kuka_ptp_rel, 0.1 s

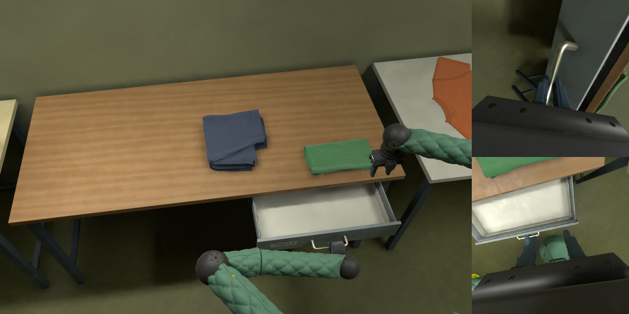R joints 124 32 -111 97 -62 85 -122, 774 -87 361, 0 0 -100, 0 -100 0, 50. L joints 88 41 -109 135 -151 86 14, 646 88 42, 72 1 -70, 70 0 72, 12. Torso joints 459. Base. Camera -48 547 1656, 60 -7 -80, -13 -99 -2

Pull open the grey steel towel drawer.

L: PTP_REL {A1 -0.19, A2 -0.01, A3 -0.01, A4 0.60, A5 -0.20, A6 0.57, A7 0.31}
L: GRIP(0.3)
